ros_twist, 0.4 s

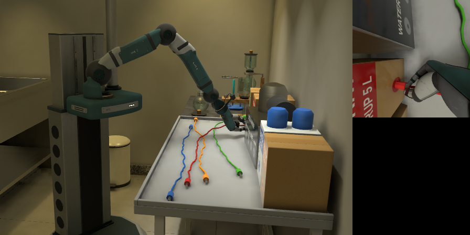R 467 566 52, 30 91 -27, 23 -34 -91, 1, tips 14 36 123, 16 59 125, 7 44 67. Base. Camera 1433 -1040 540, -64 73 -24, 75 66 2

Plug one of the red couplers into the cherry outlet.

twist: {linear: {x: 0.001, y: -0.001, z: 0.002}, angular: {x: 0.00, y: 0.00, z: 0.00}}
gripper: {position: 0.019}
thumb: {thumb_x: 0.000, thumb_y: -0.016, thumb_z: 0.001}
index: {index_x: -0.003, index_y: 0.019, index_z: 0.002}
middle: {middle_x: -0.002, middle_y: -0.001, middle_z: 0.001}
cmd_vel: {linear: {x: 0.000, y: 0.000}, angular: {z: 0.000}}
